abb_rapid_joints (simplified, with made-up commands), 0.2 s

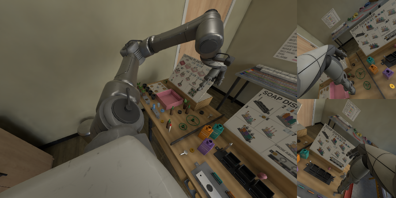R joints 91 58 -49 111 -105 100 -111, 550 -111 479, 0 0 -100, 100 0 0, 104, tips 9 -10 133, 25 112 135, 7 113 135, -11 113 131. L joints 61 80 -30 118 -103 89 -131, 538 287 425, 0 0 -100, -100 0 0, 104, tips 9 10 133, 25 -112 135, 6 -113 135, -11 -113 131. Torso joints 793. Base. Head 62 42. Camera 95 76 698, 35 65 -67, 88 -47 0
T_ROB_R: MoveAbsJ [90.6,57.7,-49.2,111.2,-104.9,100.3,-111.2], v10, fine, tool0;
T_ROB_R: g_MoveTo 103.7;
T_ROB_R: Set_thumb [8.8,-10.0,133.1];
T_ROB_R: Set_index [24.9,112.3,134.9];
T_ROB_R: Set_middle [6.5,112.7,135.3];
T_ROB_R: Set_ring [-11.4,113.1,131.3];
T_ROB_L: MoveAbsJ [61.3,80.1,-29.6,117.7,-103.3,89.3,-130.5], v10, fine, tool0;
T_ROB_L: g_MoveTo 103.7;
T_ROB_L: Set_thumb [8.8,9.9,133.1];
T_ROB_L: Set_index [24.9,-112.5,134.8];
T_ROB_L: Set_middle [6.5,-112.5,135.3];
T_ROB_L: Set_ring [-11.4,-113.2,131.3];
Set_torso [792.8];
Set_base [0.0,0.0,0.0];
Set_head [62.0,42.1];

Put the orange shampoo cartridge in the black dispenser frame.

T_ROB_R: MoveAbsJ [90.6,57.8,-49.1,111.3,-104.8,100.3,-111.2], v300, fine, tool0;
T_ROB_L: MoveAbsJ [61.4,80.0,-29.6,117.8,-103.3,89.4,-130.4], v300, fine, tool0;
Set_base [5.1,51.6,0.0];
